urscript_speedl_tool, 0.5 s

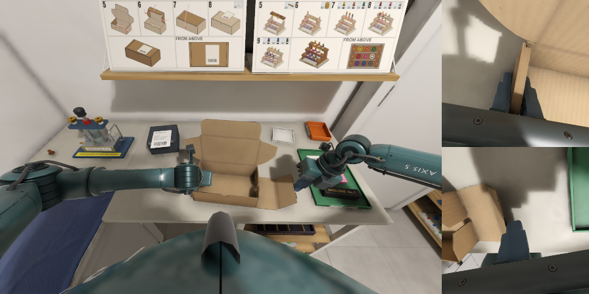R 255 488 287, -33 94 5, 94 33 -11, 0. L -81 522 353, 3 82 57, 99 5 -11, 13. Base. Head 0 46. Camera 544, 0 72 70, 100 0 0

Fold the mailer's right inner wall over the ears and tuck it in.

speedl(in_tool([0.001, -0.048, -0.020, 0.28, 0.00, 0.01]), a=5) # right
rq_move(255) # right
speedl(in_tool([0.000, 0.000, 0.000, 0.00, 0.00, 0.00]), a=5) # left
rq_move(225) # left
set_base([0.000, 0.000, 0.000])
set_head([0.00, 0.00])
